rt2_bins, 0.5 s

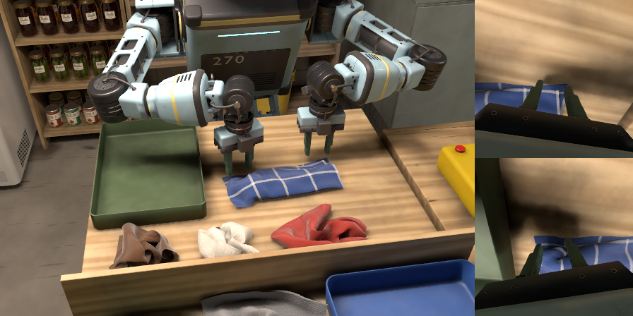R 479 -74 36, 0 -1 -100, -31 95 -1, 44. L 437 139 34, -1 0 -100, 4 100 0, 42. Base. Camera 1441 -201 832, -78 10 -62, 14 99 -1

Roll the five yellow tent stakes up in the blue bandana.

0 130 127 121 128 128 96 153 129 130 120 128 128 167 158 128 128 128
